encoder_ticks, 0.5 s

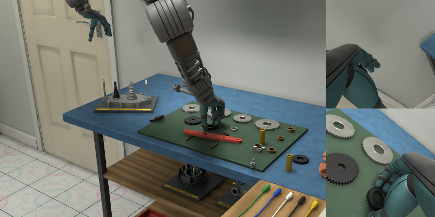R joints -20 53 -39 97 -15 -19 61, 288 -306 824, 0 0 -100, 96 29 0, 44, tips 15 14 124, 24 74 125, 7 73 125, -10 40 66. L joints -9 104 -56 120 -26 -29 130, 299 490 1012, 1 0 -100, -99 -17 -1, 96, tips 15 12 123, 21 -106 124, 4 -106 125, -13 -107 122. Torso joints 604. Base. Camera -648 -1366 1473, 53 76 -38, 81 -59 -5
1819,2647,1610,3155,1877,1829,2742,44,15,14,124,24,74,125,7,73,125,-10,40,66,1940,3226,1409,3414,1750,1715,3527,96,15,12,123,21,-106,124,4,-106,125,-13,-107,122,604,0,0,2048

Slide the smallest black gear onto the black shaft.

1820,2643,1610,3149,1874,1833,2742,36,15,15,125,24,67,126,7,64,126,-10,40,66,1941,3228,1407,3415,1749,1715,3529,96,15,12,123,21,-106,124,4,-106,125,-13,-107,122,603,0,0,2048
